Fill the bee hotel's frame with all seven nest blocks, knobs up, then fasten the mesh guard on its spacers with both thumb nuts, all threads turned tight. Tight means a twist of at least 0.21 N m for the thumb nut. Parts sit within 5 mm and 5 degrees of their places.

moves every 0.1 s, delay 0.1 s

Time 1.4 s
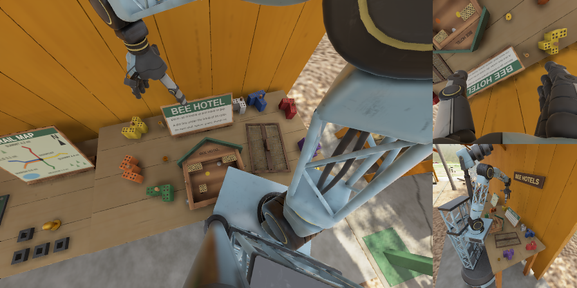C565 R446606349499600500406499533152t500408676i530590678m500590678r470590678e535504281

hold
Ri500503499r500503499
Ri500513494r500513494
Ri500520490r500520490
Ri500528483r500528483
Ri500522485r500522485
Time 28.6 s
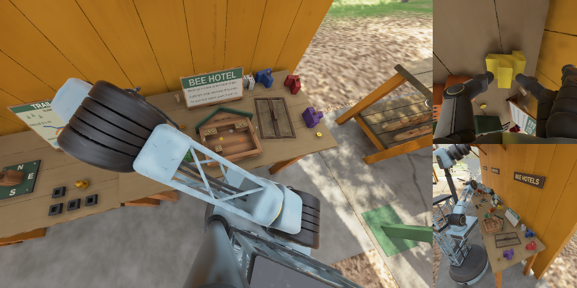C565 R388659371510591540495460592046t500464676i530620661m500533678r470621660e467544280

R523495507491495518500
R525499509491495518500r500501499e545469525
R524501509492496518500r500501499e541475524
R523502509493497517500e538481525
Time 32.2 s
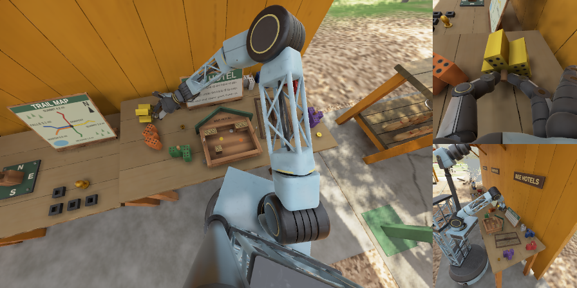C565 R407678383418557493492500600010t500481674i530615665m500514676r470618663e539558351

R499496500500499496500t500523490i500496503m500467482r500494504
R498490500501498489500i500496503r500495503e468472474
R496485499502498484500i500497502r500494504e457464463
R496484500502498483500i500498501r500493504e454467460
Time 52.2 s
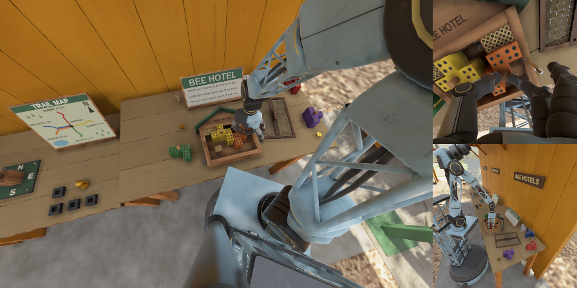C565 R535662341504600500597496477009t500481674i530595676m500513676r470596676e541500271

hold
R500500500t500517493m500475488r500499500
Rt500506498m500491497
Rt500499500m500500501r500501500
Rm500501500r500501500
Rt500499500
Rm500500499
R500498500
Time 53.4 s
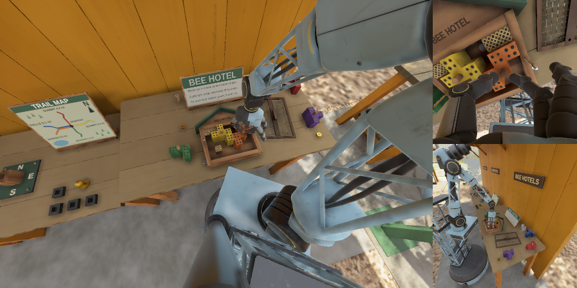C565 R535656341503600501597497477024t500474675i530602672m500521677r470605672e544499268

R499500500t500499501i500513491m500503501r500507495
Ri500511492r500514489
R501497501i500509493r500512490
R504486504500499500500
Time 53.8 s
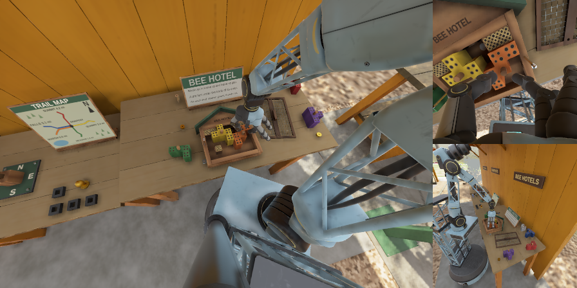C565 R535656341504600500597497477030t500472676i530621660m500525678r470618663e545499266

R509475510500498500500i500502498
R521473521500495500500r500504496
R531480533500493500500r500504496
R537490540500492500500i500503497r500504496
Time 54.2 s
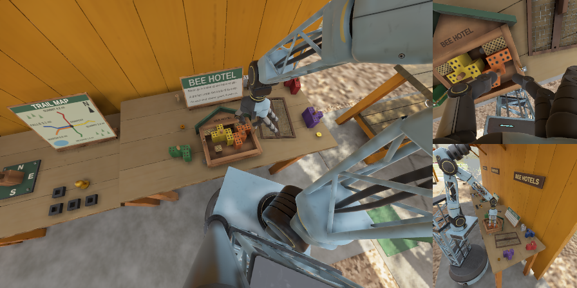C565 R543645350503600501599497484030t500472676i530622660m500525678r470621660e549498265

R539497541500492499500r500503497
R539502541500492499500
R539504542500492499500
R540505541500492500500
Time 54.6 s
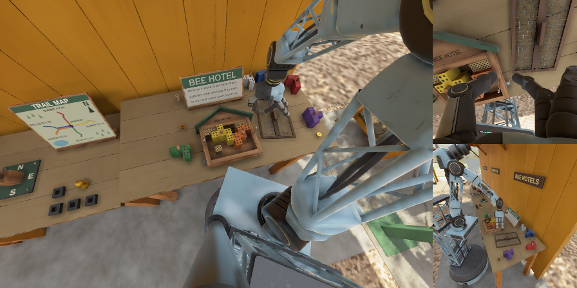C565 R558645365504600500600496494030t500472676i530622660m500525678r470621661e546501275

R539505541500492500500i500504496r500503497e495515541
R539506541501492499500
R538506541501492499500
R539505540501492500500i500503497r500503497
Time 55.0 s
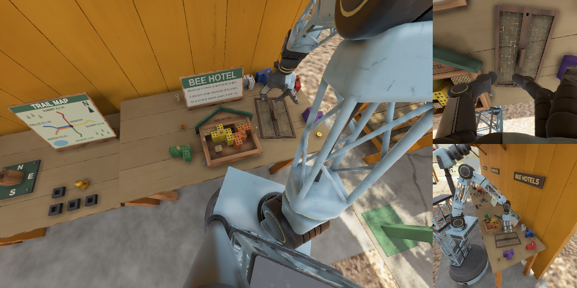C565 R576647385504600501600496508030t500472676i530622660m500525678r470619662e544509297

R540505541501492500500
R539505541501492499500r500503497
R539505541500492499500r500506494
R539505541501491500500i500503497
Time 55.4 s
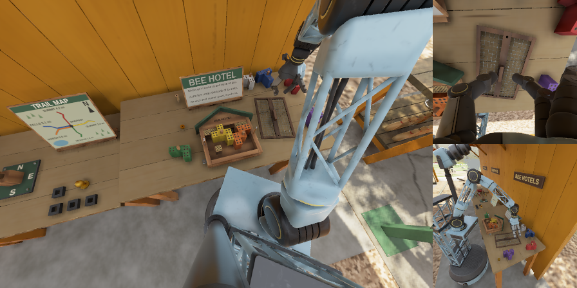C565 R591649401504600501598496519030t500472676i530621660m500525678r470618663e548515310

R539505541501491500500
R539505540501492500500
R538505541501492499500i500503497
R539506541501492499500
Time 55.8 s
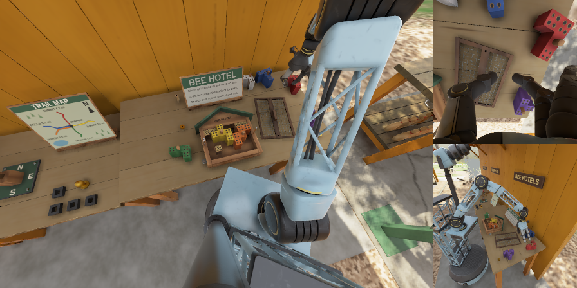C565 R608651418504600501595496532030t500472676i530620661m500525678r470619662e558526325

R539507541501492500500
R539511540501492500500i500503497
R536515538501493500500
R528521530501494500500i500503497
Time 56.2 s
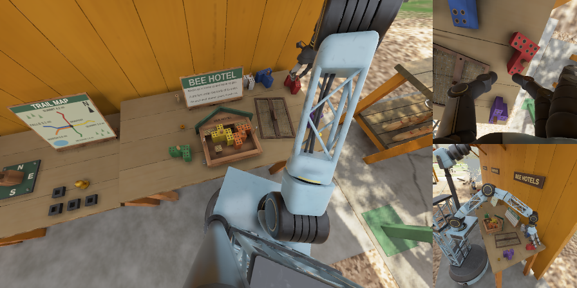C565 R626656438504600501590496544030t500472676i530618663m500525678r470619662e572544342

R518523520501496500500i500503497
R509515510i500503497
R502505503
Ri500505496
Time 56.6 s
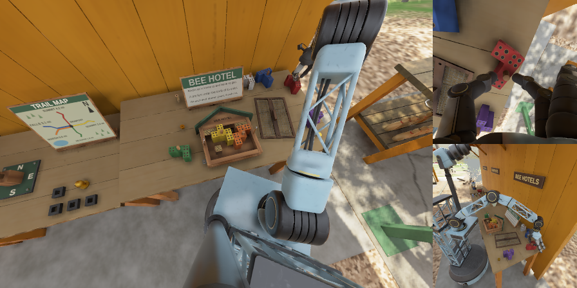C565 R631663443503600502588496547030t500472676i530616665m500525678r470619662e577552347

R499500500501500499500i500506495
hold
Ri500505496
Rt500502500i500506494m500499500
